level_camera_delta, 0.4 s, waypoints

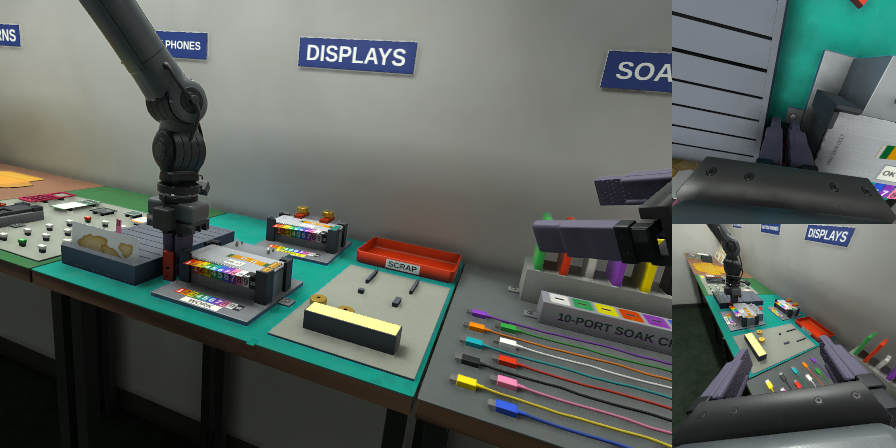R 241 66 390, -45 26 85, 76 -38 52, 94. L -256 296 721, 0 100 0, 94 0 -35, 12. Base. Camera 316, 3 25 97, 99 -10 0

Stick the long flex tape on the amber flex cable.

L501487501500500500497
